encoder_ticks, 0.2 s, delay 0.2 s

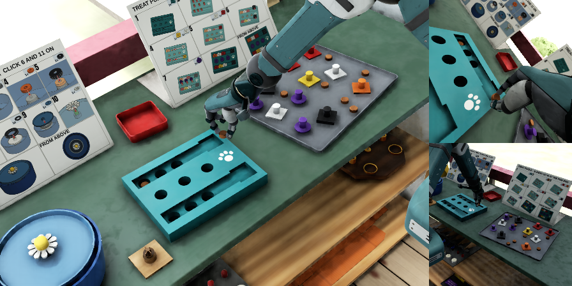R joints -23 43 100 0 -1, 620 253 896, 0 -1 -100, 92 40 0, 8, tips 15 31 125, 15 63 125, 7 44 71. Torso joints 663. Camera -222 764 1785, 63 -36 -68, -57 -82 -9
1787,2541,3188,2043,2042,8,15,31,125,15,63,125,7,44,71,663

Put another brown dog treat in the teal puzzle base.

1675,2549,3171,2053,2044,0,15,35,124,15,60,125,7,44,71,663
